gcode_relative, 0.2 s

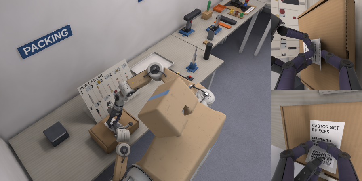R 472 -25 99, 9 40 -91, -9 -91 -41, 11, tips 0 -16 146, 0 11 144. L 430 -31 111, 62 -37 -69, -72 6 -69, 15, tips 0 16 146, 0 -15 146. Base. Camera -166 434 1276, 45 -50 -74, -77 -64 -4

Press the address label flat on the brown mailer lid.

T1 G91 G1 X0.0 Y0.0 Z0.0 A0.0 B0.0 C0.0 S23.3
T1 M100 (index) 0.0 2.6 1.4
T2 G91 G1 X-2.0 Y0.8 Z1.6 A0.0 B0.0 C0.0 S14.9
